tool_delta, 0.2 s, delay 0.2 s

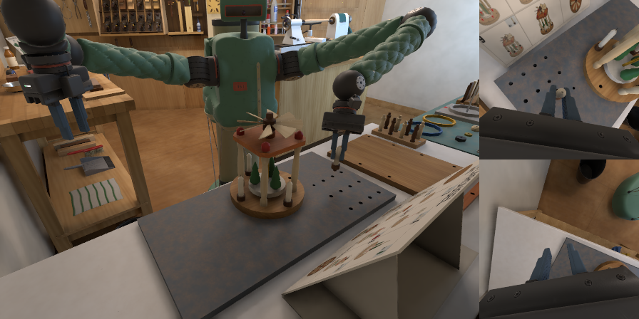R -351 218 513, 0 100 0, 33 0 94, 31. L 275 375 661, -19 82 -54, -94 1 34, 13. Camera 1287, -1 50 87, 100 2 0

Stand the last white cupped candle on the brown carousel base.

R500500500 L541601513486501518487
